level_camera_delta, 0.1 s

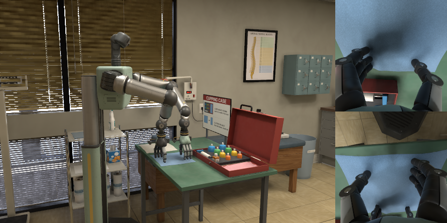R -44 613 1849, 0 100 1, -39 -2 92, 93, tips 0 -57 145, 23 52 147, 0 53 147, -23 52 147. L 118 613 1909, 1 100 -1, -37 1 93, 91, tips 0 57 144, 23 -55 146, 0 -51 146, -23 -53 146. Base. Camera 631, 0 15 99, 100 0 0

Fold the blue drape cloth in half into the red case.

R500501501501500501483t500507501i500494500m500495500r500495500 L499502500500500500488t500496500i500510500m500506500r500506500 B500500500
